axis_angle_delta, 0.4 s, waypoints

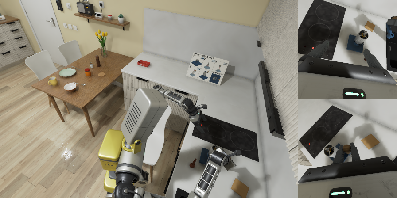R 607 66 225, 62 41 -67, 53 -85 -3, 21. L 484 287 237, 70 -19 -69, -27 -96 0, 108. Base. Camera 143 -414 1058, -6 74 -68, 99 13 6

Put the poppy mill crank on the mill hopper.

right position: 2.9 8.9 0.0; rotation: 0.01 -0.11 0.99 15.8; gripper: 0.0
left position: 0.0 0.0 0.0
base: 0.0 0.0 0.0
